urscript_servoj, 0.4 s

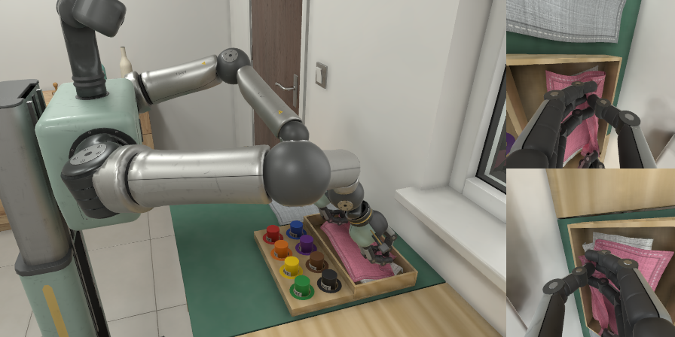R joints 106 37 -124 96 -48 -17 -34, 688 -226 70, 53 0 -85, -85 0 -53, 0, tips 0 -2 143, 23 1 144, 0 14 149, -23 -1 143. L joints 107 -3 -125 82 -54 -11 -4, 664 -39 67, 54 0 -84, 84 -1 54, 0, tips 0 4 142, 23 0 143, 0 -13 148, -23 0 143. Torso joints 677. Base. Camera 175 -890 721, 23 86 -46, 96 -27 -2
servoj([1.8475, 0.6482, -2.1585, 1.6811, -0.8294, -0.3052, -0.5862]) # right
rq_move(255) # right
set_thumb([0.000, -0.002, 0.143]) # right
set_index([0.023, 0.001, 0.144]) # right
set_middle([0.000, 0.014, 0.149]) # right
set_ring([-0.023, -0.001, 0.143]) # right
servoj([1.8615, -0.0541, -2.1845, 1.4337, -0.9409, -0.1988, -0.0666]) # left
rq_move(255) # left
set_thumb([0.000, 0.004, 0.142]) # left
set_index([0.023, 0.000, 0.143]) # left
set_middle([0.000, -0.013, 0.148]) # left
set_ring([-0.023, 0.000, 0.143]) # left
set_torso([0.677])
set_base([0.000, 0.000, 0.0000])

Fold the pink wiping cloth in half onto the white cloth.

servoj([1.8418, 0.6709, -2.1631, 1.7284, -0.8199, -0.3478, -0.5765]) # right
set_thumb([0.000, 0.008, 0.137]) # right
set_middle([0.000, -0.002, 0.143]) # right
servoj([1.8573, -0.0515, -2.1872, 1.4633, -0.9429, -0.2327, -0.0450]) # left
set_thumb([0.000, -0.006, 0.137]) # left
set_index([0.023, -0.001, 0.143]) # left
set_middle([0.000, 0.000, 0.143]) # left
set_ring([-0.023, 0.001, 0.143]) # left
set_base([0.000, 0.000, -0.0004])
